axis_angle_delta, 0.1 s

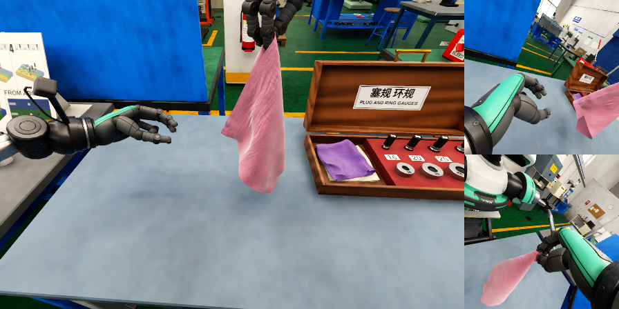R 476 -22 356, -16 21 -96, -58 77 26, 0, tips 14 44 122, 23 53 124, 6 54 124, -11 43 56, -22 42 51. L 497 176 162, 1 -92 -39, -100 -1 -1, 29, tips 15 -25 125, 24 -68 125, 6 -69 125, -10 -40 66, -21 -39 60. Base. Head 4 36. Camera 150 6 440, 71 6 -70, 7 -100 -1

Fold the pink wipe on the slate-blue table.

right position: -0.1 -0.1 0.0; rotation: 0.00 0.00 1.00 4.5; thumb: 0.3 1.1 -0.4; index: -0.1 -0.6 -0.2; middle: -0.1 -0.6 -0.3; ring: 0.0 0.0 0.0; little: 0.1 0.0 0.0
left position: 0.0 0.0 0.0; thumb: 0.0 0.1 -0.1; index: 0.0 0.0 0.0; middle: 0.0 0.0 0.0; ring: 0.0 0.0 -0.1; little: 0.0 0.0 0.0
base: 0.0 0.0 0.0
